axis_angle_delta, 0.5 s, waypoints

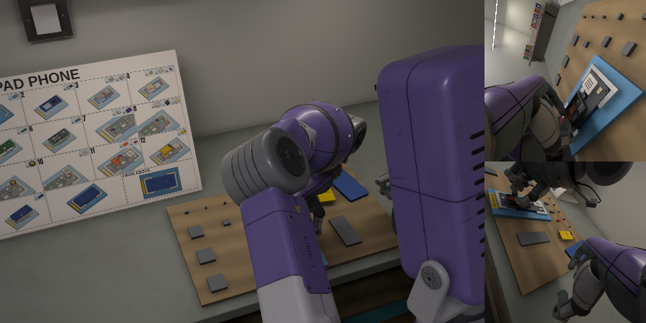R 442 -202 44, 0 0 -100, 86 52 0, 26, tips 16 18 106, 16 76 107, 6 43 74, -10 41 66. L 442 32 38, -53 8 -84, -11 -99 -2, 2, tips 17 -33 107, 18 -57 108, 6 -43 68, -10 -41 61. Base. Camera -103 397 761, 71 -32 -63, -41 -91 0

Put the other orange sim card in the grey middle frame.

right position: 0.0 0.0 -0.1; gripper: 2.7; thumb: 0.0 0.0 0.0; index: 0.0 0.0 0.0; middle: 0.0 0.0 0.0; ring: 0.0 -0.1 0.1
left position: 0.0 0.0 -0.4; gripper: 0.0; thumb: 0.0 -0.2 -0.1; index: 0.0 0.3 -0.1; middle: 0.0 0.0 0.0; ring: 0.0 0.0 0.0
base: 0.0 0.0 0.0
